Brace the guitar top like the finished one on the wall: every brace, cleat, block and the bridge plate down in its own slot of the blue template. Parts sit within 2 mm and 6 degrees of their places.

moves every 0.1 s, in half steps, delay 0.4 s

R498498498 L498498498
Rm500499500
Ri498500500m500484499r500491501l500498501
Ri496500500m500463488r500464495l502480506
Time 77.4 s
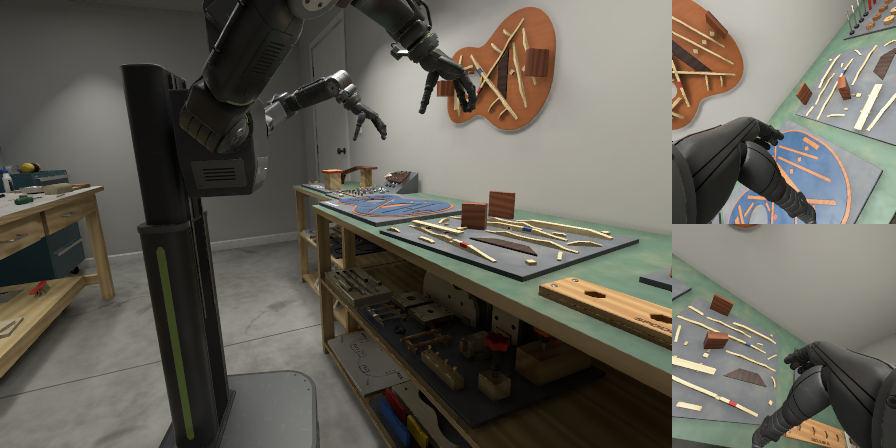C512 R560480443500600500600500508080t513490603i518589604m503590605r489590602l476588586e492439379 L529491546500600500400500492080t513510603i518411604m503410605r489410602l476412586e449458594

Ri496500500m501452468r502446473l505455497
Ri497500500m502463463r502455456l506448474
Rm502483472l504466460
Rr501496480l502488467
Rm500498494l500499487
Rm500500496r500501495l500501495
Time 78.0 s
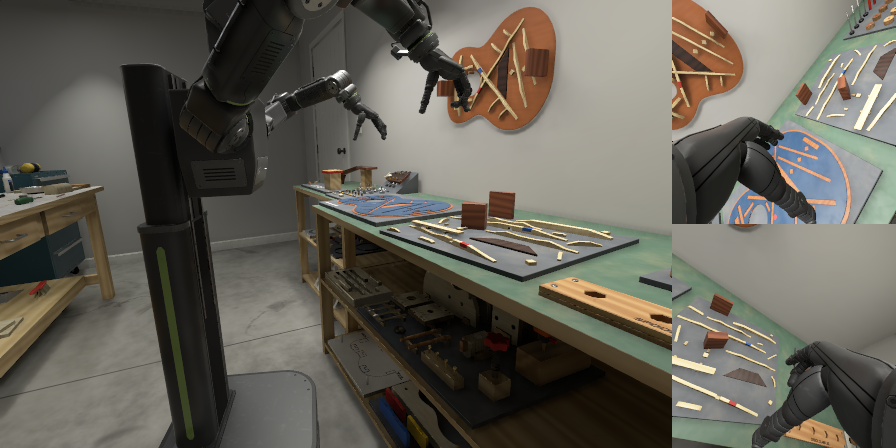C512 R560480443500600500600500508065t513490603i514589604m504546586r490544589l479556590e492439379 L529491546500600500400500492080t513510603i518411604m503410605r489410602l476412586e449457594

R498512500t500506501i500495501 L479534490493508509500
R496530500t500509500i499490498 L450590474482522527500
R498558500t500512495i500488494 L423632465469532540500
R498586500t500513488i500487487 L409644464462536543500
R498612500t500511487i500489488e521534494 L398636469460534541500e460600525
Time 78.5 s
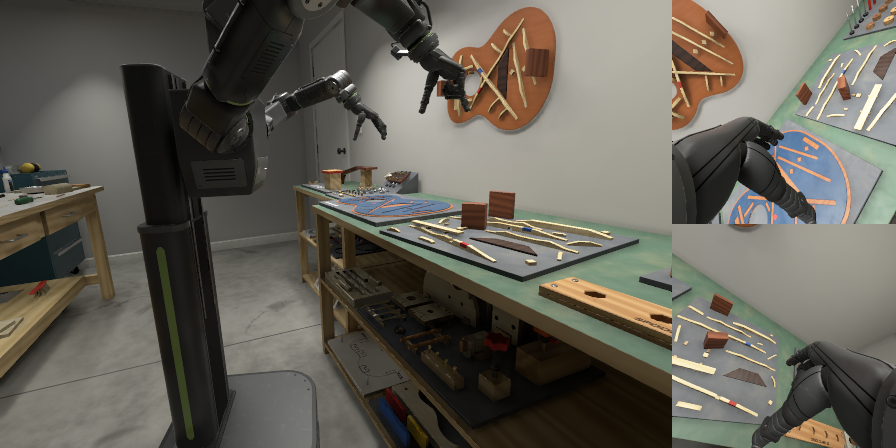C512 R560480443500600500600500508060t513489603i513589604m505536563r492534557l482533551e492439379 L529491546500600500400500493080t513510603i518411604m503410605r489410602l476412586e449457594

R498628498t500511491i500490493e524538496 L392624475461530539500
R496628498t501511496i501490498e528540500 L385612482461524537500
R496618498t501510499i501489500e528540502 L381598488461520533500
R496602498t501511499i501492500 L380586494465514529500e408564498
R496584498i501495500e524540502 L380574498468512525500e403548490
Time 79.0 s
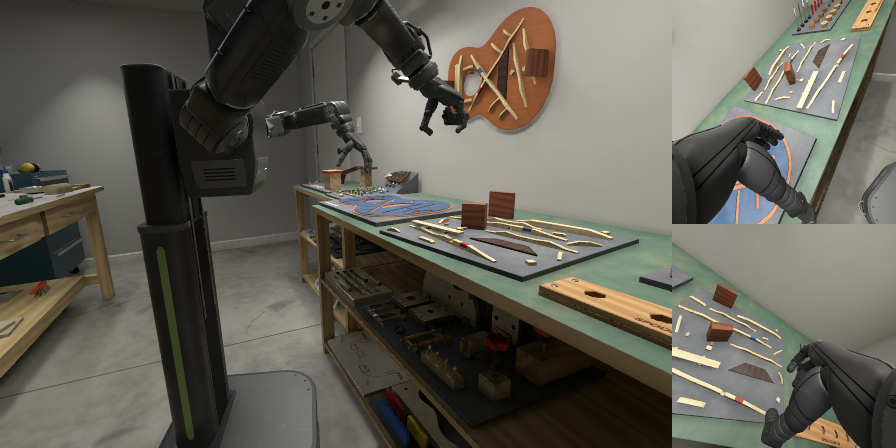C512 R561497443500600500600500507032t513508593i513569592m505537563r492534555l482533550e494444378 L512517539471594481405474518080t513510603i518411604m503410605r489410602l476412586e444472598

R496556500t500501500i500498499e518536498 L385564504474508522500e403528486
R498530498t500503498i502490496m500500498r500500498l500500499 L393558509478506518500e403518482
R498510498t500497500i500498500m500500499r500500501l500499500 L405552512485504515500e415504481
Rt501502500i500500501r500500501 L414550515489502511500e427494480
Rt501508498i501495499m500500499r500500499l501500500 L428550518493502507500
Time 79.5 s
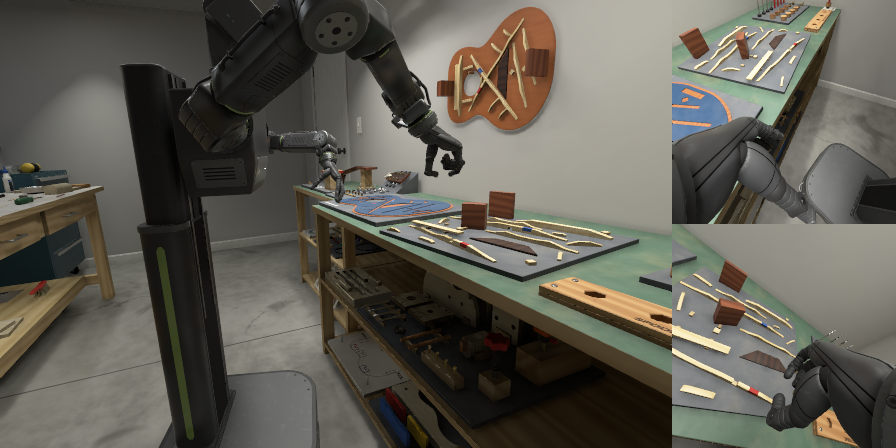C512 R560519443500600500600500508011t514523590i514557592m505537563r492534555l482533550e500451378 L486537537448577463416462538080t513510603i518411604m503410605r489410602l476412586e426489599

Rt500501501i499502501m500500501r501500500l501500500 L444556521498504504500
Rt500500501r501500500 L460564523502504498500
Rt500497501i499505501r500500501 L474576524505502492500e498486500
L486588525507498487500e515478507
L494602528509496483500e539468517
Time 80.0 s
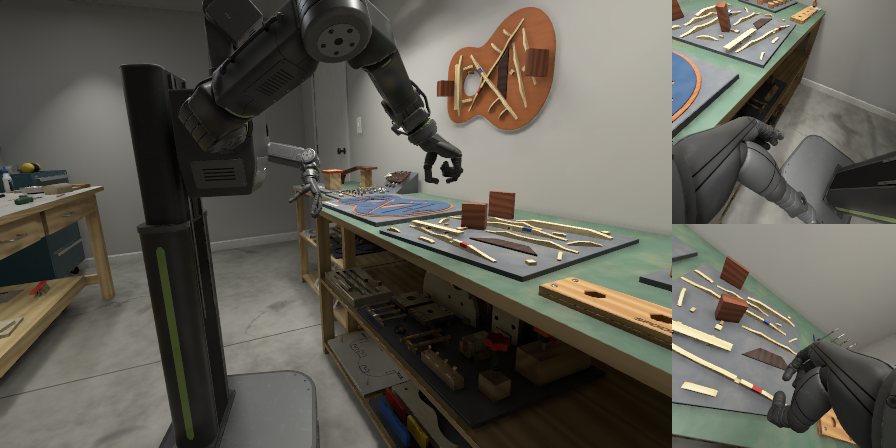C512 R560522443500600500600500508005t515526589i516551590m505537561r492534555l482533550e501455377 L467548540441568457420459544080t513510603i518411604m503410605r489410602l476412586e408491595

L502614528514494479500e560472523
L505624531516490475500e578484525
L505634533520484472500e590498524
L503640536523478470500e597518518
L497644536525474468500
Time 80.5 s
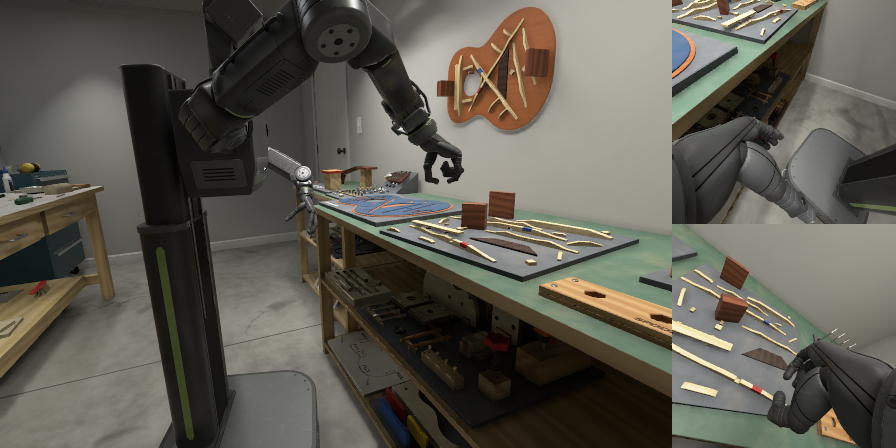C512 R560522443500600500600500508009t515524590i515555591m505537562r492534556l482533550e501455377 L464566545446574459417463542080t513510603i518411604m503410605r489410602l476412586e408487595

L491644535529472470500e594564500
L483642533530470472500e581588491
L471640530532466475500
L464634519532466477500
L457624508532466479500e534624459
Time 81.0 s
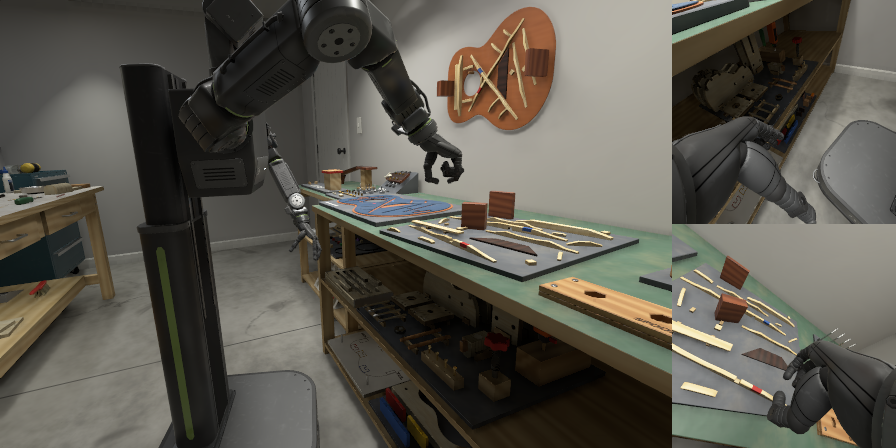C512 R560522443500600500600500508009t515524590i515555591m505537562r492534556l482533550e501455377 L465596552468588465406476526080t513510603i518411604m503410605r489410602l476412586e427488599

L454614496532468481500
L449604482530468482500
L451596468527470486500
L452586454527472488500
L457576438525474488500
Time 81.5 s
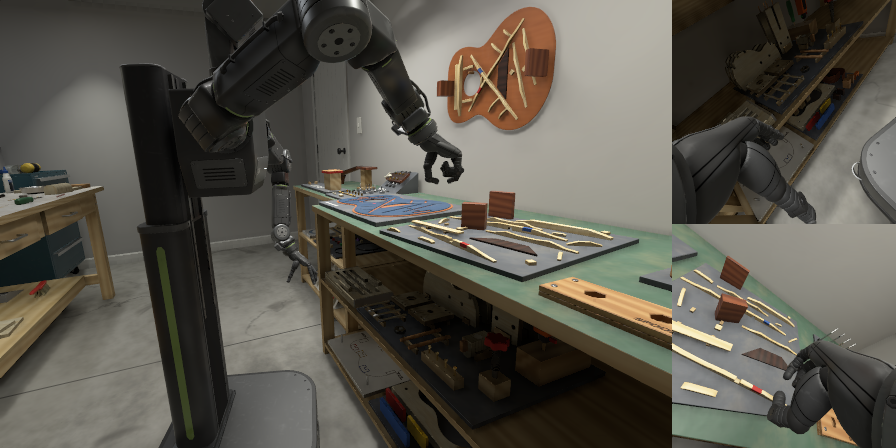C512 R560522443500600500600500508009t515524590i515555591m505537562r492534556l482533550e501455377 L460625558490598480401490499080t513510603i518411604m503410605r489410602l476412586e441509595

L458568424523476488500
L467550433517482491500e466576423
L482528456510488495500
hold
hold
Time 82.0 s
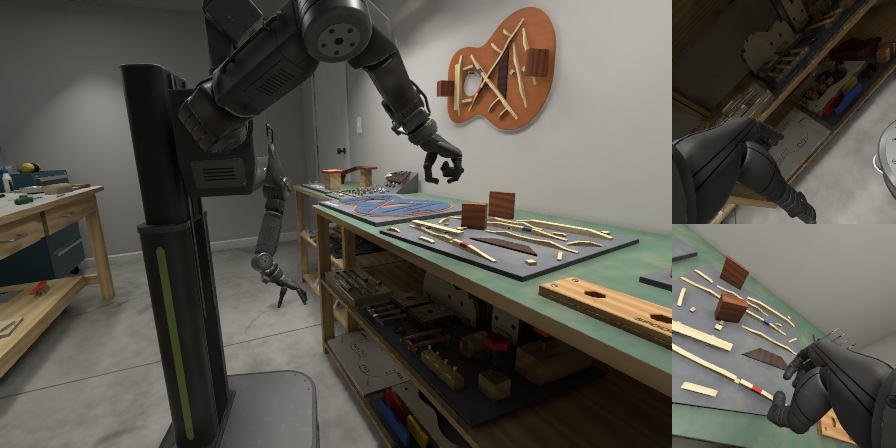C512 R560522443500600500600500508009t515524590i515555591m505537562r492534556l482533550e501455377 L450645550503600499402502478080t513510603i518411604m503410605r489410602l476412586e440534581

hold
hold
hold
L498498500
hold
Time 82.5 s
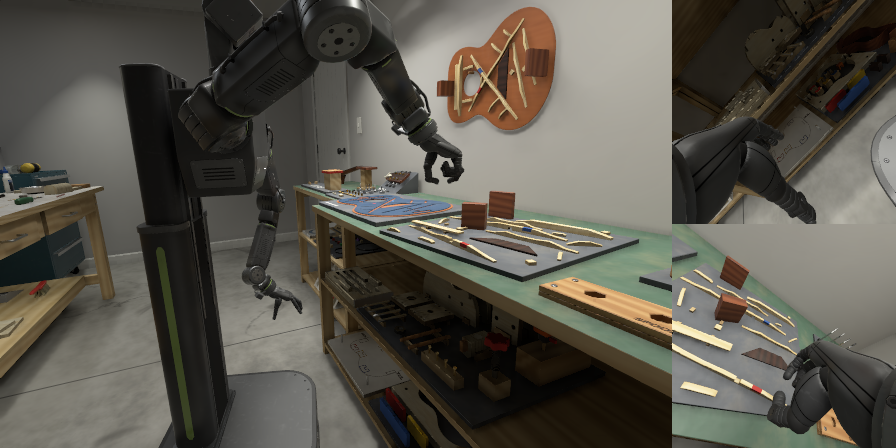C512 R560522443500600500600500508009t515524590i515555591m505537562r492534556l482533550e501455377 L447650544505600505404507472080t513510603i518411604m503410605r489410602l476412586e436544571

R496498500
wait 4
B501500505
B503500514
B505500524
B506501532
L500500500 B508501540
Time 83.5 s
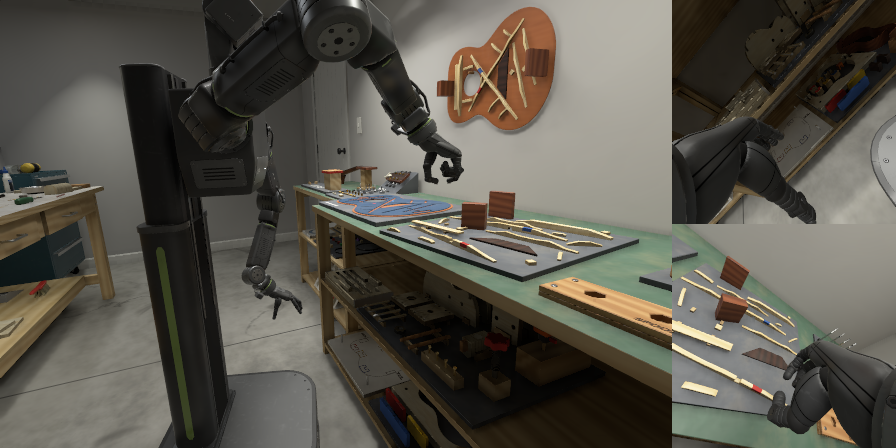C512 R560522443500600500600500508009t515524590i515555591m505537562r492534556l482533550e501454377 L447649543505600505404507472080t513510603i518411604m503410605r489410602l476412586e436544571

B510501548
B511501555
B512502561
B513502567
R498498500 B515502572
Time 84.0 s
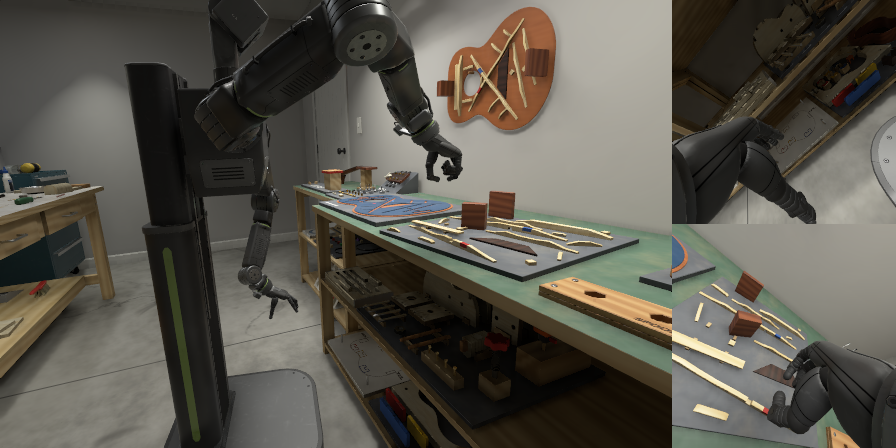C512 R565522457500600500598500517009t515524590i515555591m505537562r492534556l482533550e513455386 L442649546505600506407507463080t513510603i518411604m503410605r489410602l476412586e428544572

B515502576
B516502578
B516503579
B516503580
B516502580
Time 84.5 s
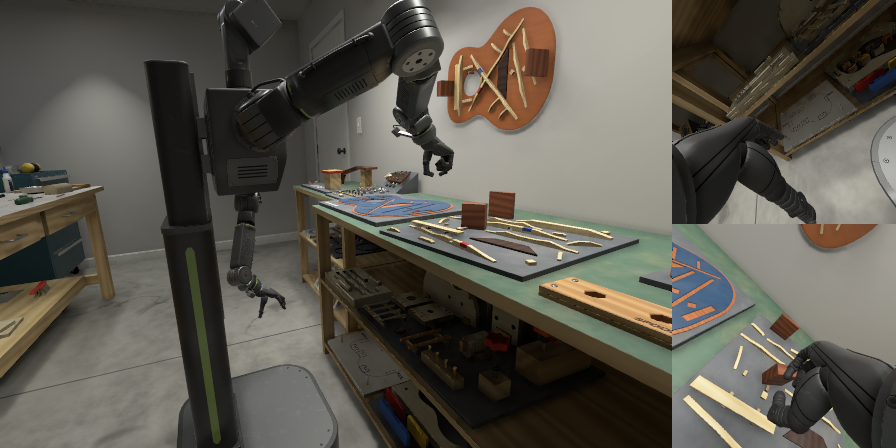C512 R570522494500600500591500541009t515524590i515555591m505537562r492534556l482533550e537454413 L430649551503600507419507441080t513510603i518411604m503410605r489410602l476412586e410544573

B515502578
B515502575
B514502571
B514502567
B512502561
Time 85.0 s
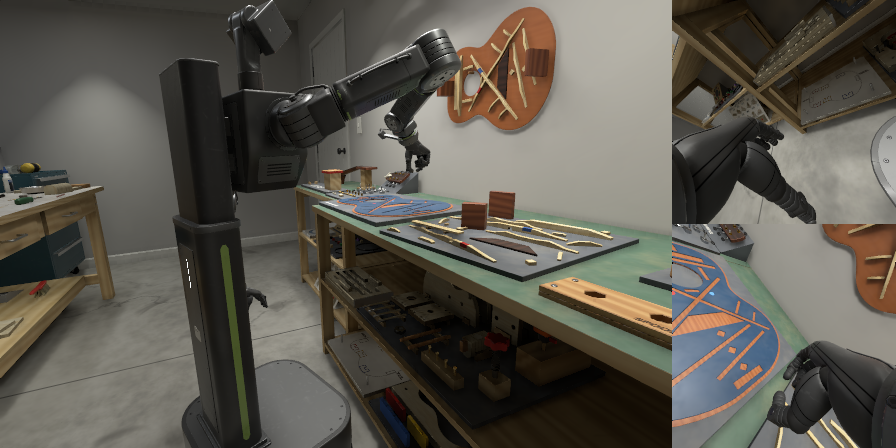C512 R564522541500600500575500566009t515524590i515555591m505537562r492534556l482533550e557454453 L413649553501600507441507420080t513510603i518411604m503410605r489410602l476412586e388544567

B511501555
B510501548
B508501540
B506501531
B504500522
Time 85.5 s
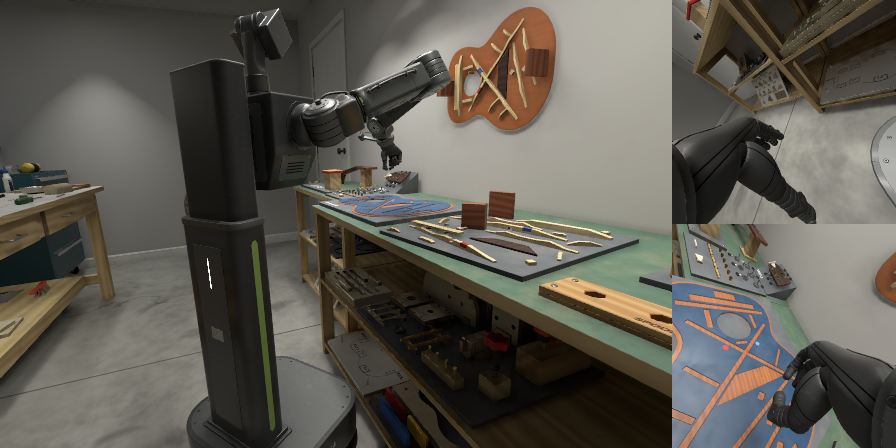C512 R548522578500600500555500584009t515524590i515555591m505537562r492534556l482533550e563454492 L399649550499600507464507407080t513510603i518411604m503410605r489410602l476412586e370544557

B503500514
hold
hold
hold
hold
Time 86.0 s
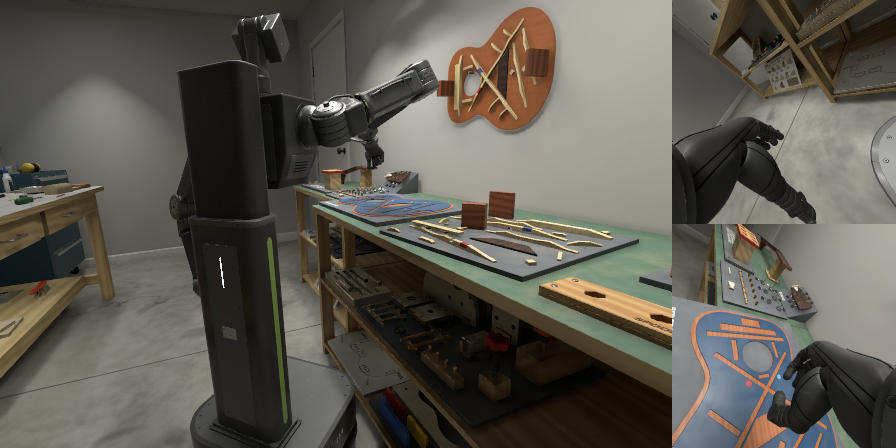C512 R535522596500600500542500591009t515524590i515555591m505537562r492534556l482533550e563454512 L391650547498600507478507403080t513510603i518411604m503410605r489410602l476412586e362544550

hold
R500500494500498500500
R506504472500488500500
R513508443500474500500e542534435
R522514405500458500500e557552390
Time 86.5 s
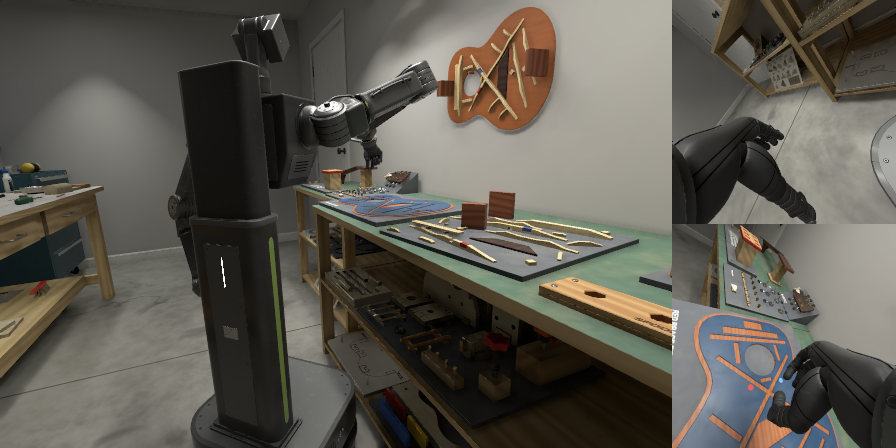C512 R534522597500600500541500591009t515524590i515555591m505537562r492534556l482533550e563454514 L391649547498600507478507403080t513510603i518411604m503410605r489410602l476412586e362544550

R530520378500444500500e562574353
R534524358500436500500e551584328
R535524350500430500500e532600314
R535526348500428500500
R535526346500428500500
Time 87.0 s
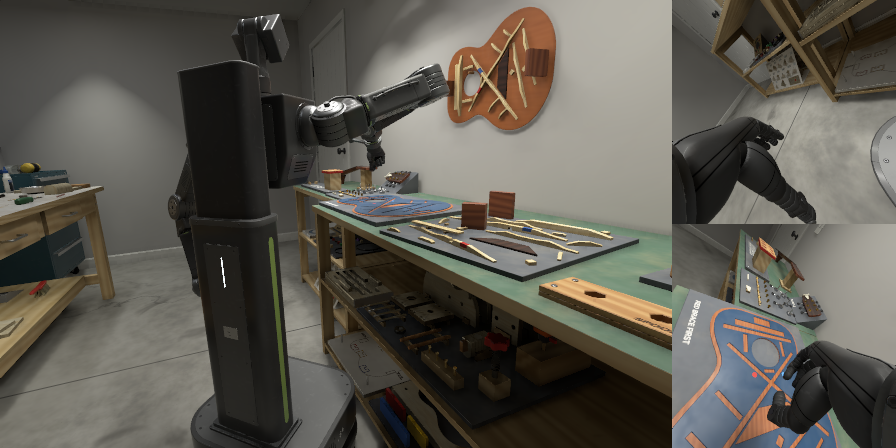C512 R537524587500600500526500597009t515524590i515555591m505537562r492534556l482533550e568459505 L391650547498600507478507403080t513510603i518411604m503410605r489410602l476412586e362544550

R535526346498428502500
R535526346498428502500
R535524348498426502500
R533526348498426502500
R533526346500426502500e432538404
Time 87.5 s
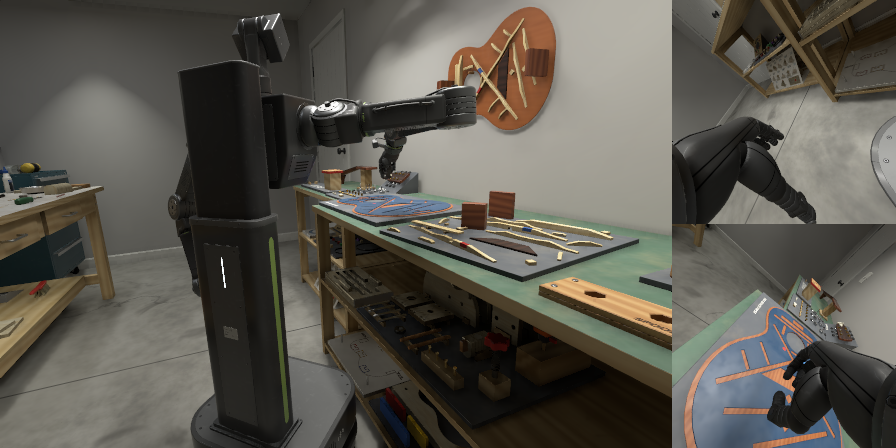C512 R544529555501600500476500597009t515524590i515555591m505537562r492534556l482533550e574479466 L391649547498600507478507403080t513510603i518411604m503410605r489410602l476412586e362544550

R533526346498426502500e439502417
R535524348498428500500e446472429
R535522350498428500500e457434442
R535522350498428500500e467392459 Le500502500
R535524350496428500500e476358480
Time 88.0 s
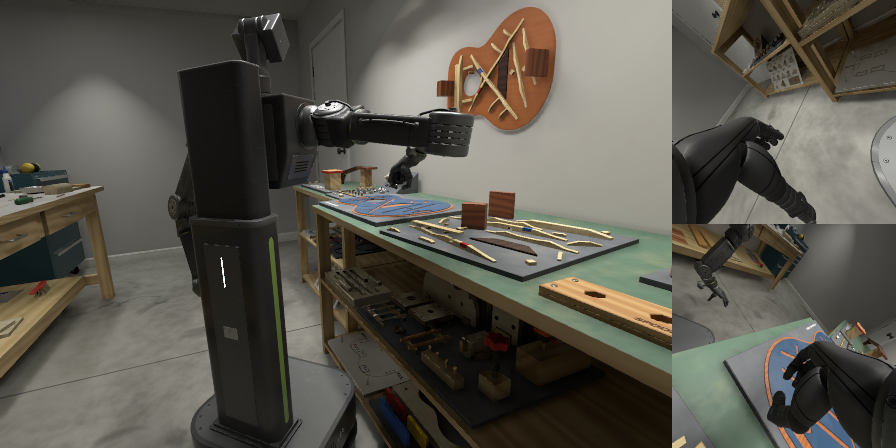C512 R552535523500600501430500572009t515524590i515555591m505537562r492534556l482533550e561494438 L391649547498600507478507403080t513510603i518411604m503410605r489410602l476412586e362544550

R537524351496428500500e484348503
R537524351496428500500e490360523
R534528356498430502500e495386532
R531532366498436502500e503412538
R527538388498446500500e513440541
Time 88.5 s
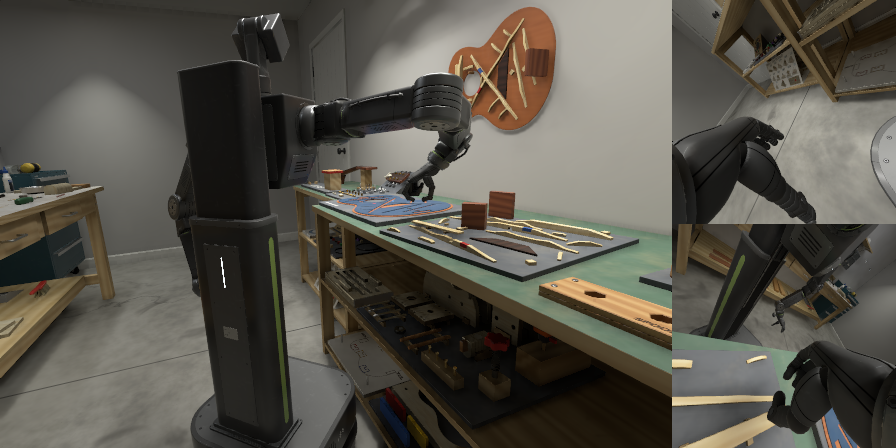C512 R559540491501600501404500527009t515524590i515555591m505537562r492534556l482533550e551480425 L391649546498600507478507403080t513510603i518411604m503410605r489410602l476412586e362544550

R521546411498458500500e521460542
R513548443498472500500e527480540
R506544470e527498532
R503530488
hold
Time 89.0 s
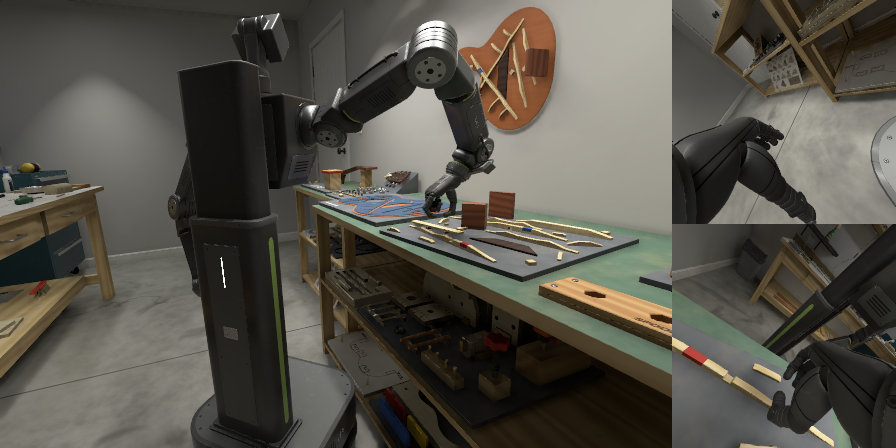C512 R566548464500600501402500482009t515524590i515555591m505537562r492534556l482533550e549457431 L391649547498600507478507403080t513510603i518411604m503410605r489410602l476412586e362544550

hold
R498500500
hold
hold
hold
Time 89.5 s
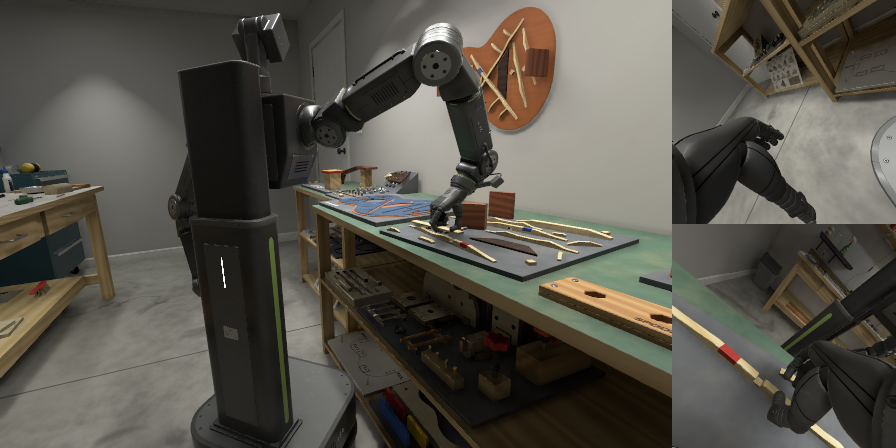C512 R568555458500600501404500473009t515524590i515555591m505537562r492534556l482533550e554455436 L391649546498600507478507403080t513510603i518411604m503410605r489410602l476412586e362544550

hold
R498500502
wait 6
R503502506
R505506508
R505514508
R504520504
R500524502
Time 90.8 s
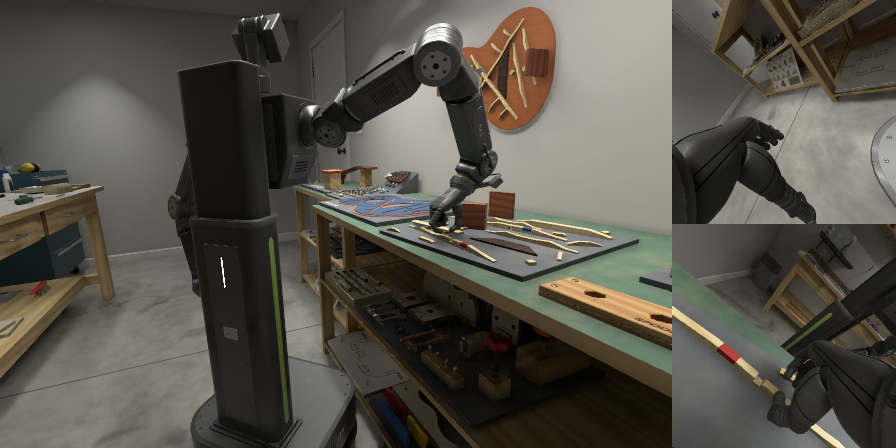C512 R567555459500600500404500473009t515524590i515555591m505537562r492534556l482533550e554455436 L391649546498600507478507403080t513510603i518411604m503410605r489410602l476412586e362544550

R498524500
R498520500
R500514500
R500508500
hold
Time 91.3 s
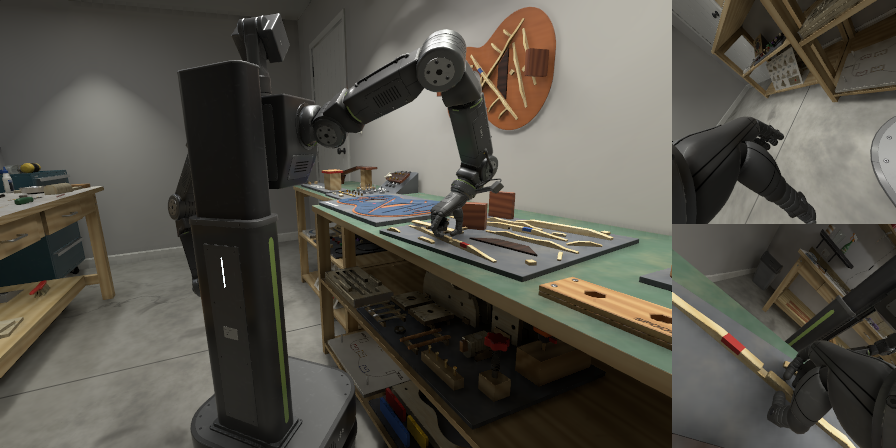C512 R568559460500600500404500473009t515524590i515555591m505537562r492534556l482533550e556458437 L391649546498600507478507403080t513510603i518411604m503410605r489410602l476412586e362544550

hold
R498494502t500503500i500498501
R498488502t500505500i500496501
hold
R500492500i501495500
Ri501494500
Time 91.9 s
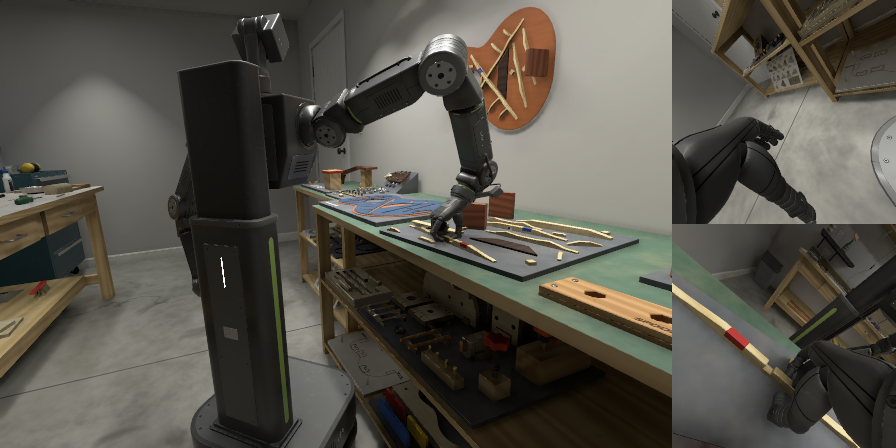C512 R568561460500600500404500473009t515524590i515555591m505537562r492534556l482533550e557460438 L391649547498600507478507403080t513510603i518411604m503410605r489410602l476412586e362544550

hold
Rt500502500
Rt500500499i500498498r500500499
Rt500503498i500496497m500500497r500500498l500500498
hold
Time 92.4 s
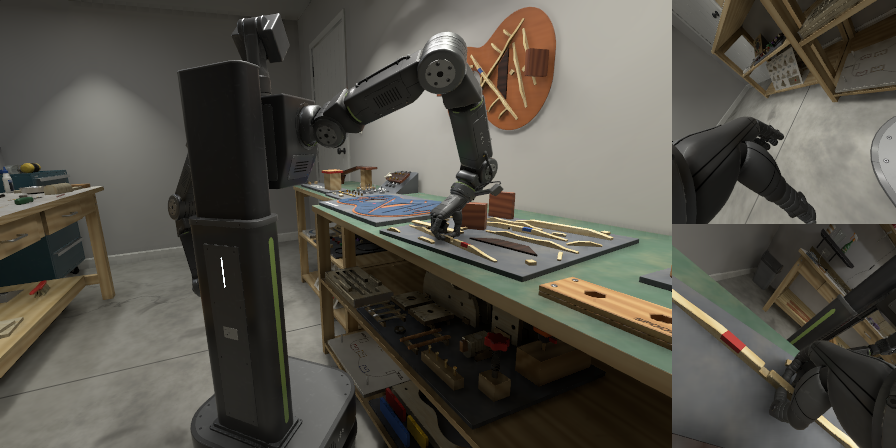C512 R568560460500600500404500473001t515529590i515549592m505537562r492534556l482533550e557459438 L391649546498600507478507403080t513510603i518411604m503410605r489410602l476412586e362544550

Rt501505498i501496498r500500497
Rm500500497l501500498
Rr500500498
Rt500504499m500500497r500500498l500500498
Rm500500497r500500498l500500498
